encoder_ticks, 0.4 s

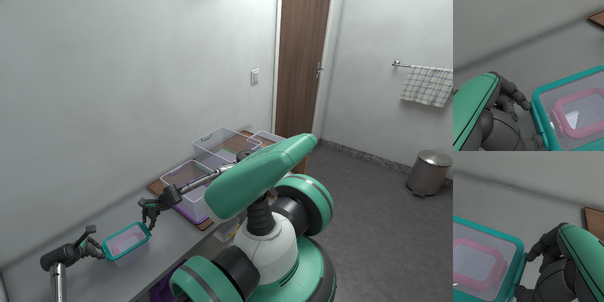R joints 98 18 -90 97 48 -68 103, 553 118 96, 5 41 -91, 99 -12 0, 22, tips 12 22 124, 14 74 125, 6 44 68, -10 40 61, -21 39 55. L joints 48 66 -28 98 85 -61 21, 572 301 95, -4 -42 -91, -100 9 0, 22, tips 12 -21 124, 14 -74 125, 7 -43 71, -10 -40 63, -21 -40 57. Torso joints 193. Base. Camera -191 352 866, 61 -58 -54, -71 -70 -6
3163,2248,1025,3155,2600,1271,3216,22,12,22,124,14,74,125,6,44,68,-10,40,61,-21,39,55,2593,2804,1728,3165,3011,1351,2284,22,12,-21,124,14,-74,125,7,-43,71,-10,-40,63,-21,-40,57,193,0,0,2048

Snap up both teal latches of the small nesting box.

3172,2269,1018,3174,2609,1284,3214,24,15,20,124,15,74,126,6,44,72,-10,41,63,-21,39,57,2593,2806,1736,3148,3032,1346,2256,23,15,-20,124,15,-74,125,7,-43,73,-10,-40,65,-21,-40,58,193,0,0,2048
